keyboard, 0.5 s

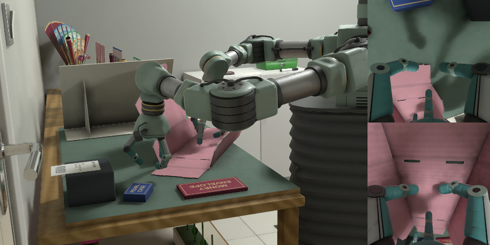R 59 399 1485, -14 99 -9, 65 2 -76, 74, tips 0 -30 132, 26 15 133, -64 37 147. L -103 392 1198, -9 99 12, -98 -6 -18, 75, tips 0 30 132, 26 -15 133, -66 -38 147. Base. Camera 439, -1 23 97, 100 4 0

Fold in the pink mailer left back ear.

R> f4 z2 L> a7 w2
